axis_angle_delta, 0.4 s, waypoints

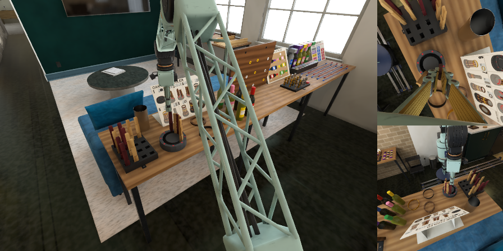R 904 -310 233, 0 0 -100, 87 -50 0, 8. Base. Camera 51 159 810, 65 -47 -59, -59 -81 0

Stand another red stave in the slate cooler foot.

position: -0.2 -0.5 -1.7; rotation: 0.96 0.23 -0.18 0.1; gripper: 0.0
base: 0.0 0.0 0.0
